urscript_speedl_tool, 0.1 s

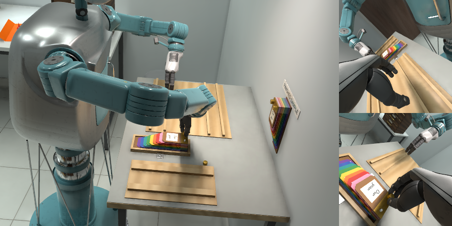R 114 746 992, 0 100 -1, -11 1 99, 7, tips 15 34 124, 25 56 125, 7 54 125. L 52 709 1244, 0 100 0, 5 0 100, 65, tips 15 -7 124, 21 -86 125, 4 -86 125. Base. Camera 808, 4 56 83, 100 -7 0

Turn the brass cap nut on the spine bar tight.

speedl(in_tool([-0.004, 0.011, -0.001, 0.00, -0.01, 1.55]), a=5) # right
rq_move(255) # right
set_thumb([0.000, 0.000, 0.000]) # right
set_index([0.000, 0.000, 0.000]) # right
set_middle([0.000, 0.000, 0.000]) # right
speedl(in_tool([0.000, 0.000, 0.000, 0.00, 0.00, 0.00]), a=5) # left
rq_move(82) # left
set_thumb([0.000, 0.000, 0.000]) # left
set_index([0.000, 0.000, 0.000]) # left
set_middle([0.000, 0.000, 0.000]) # left
set_base([0.000, 0.000, 0.00])
